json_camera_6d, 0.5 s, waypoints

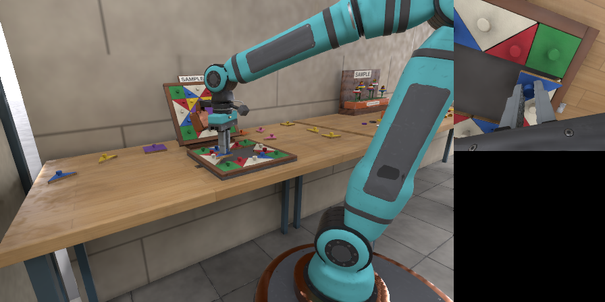R -7 -7 788, 5 95 30, -48 28 -83, 15. Camera 286, -4 -95 -29
{"arm": {"position": [-0.007, -0.007, 0.788], "rotation": [0.876, 0.104, -0.470, -0.479, 0.283, -0.831], "gripper": 0.015}}

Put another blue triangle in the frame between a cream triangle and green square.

{"arm": {"position": [-0.008, 0.008, 0.794], "rotation": [0.870, 0.110, -0.481, -0.492, 0.273, -0.827], "gripper": 0.012}}
